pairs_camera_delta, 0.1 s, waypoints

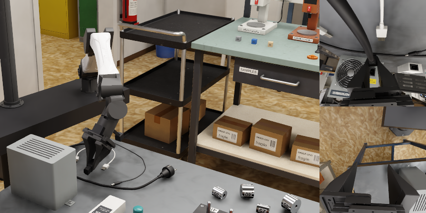R -618 102 1254, -5 91 42, 65 -29 70, 75. L -211 181 1473, -43 88 -21, 89 36 -29, 18. Camera 793, 4 -92 -40

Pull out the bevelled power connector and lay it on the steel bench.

L: position x=+15 y=+2 z=-4 rotation rx=-4.2 ry=+2.8 rz=-1.5 grip=-9
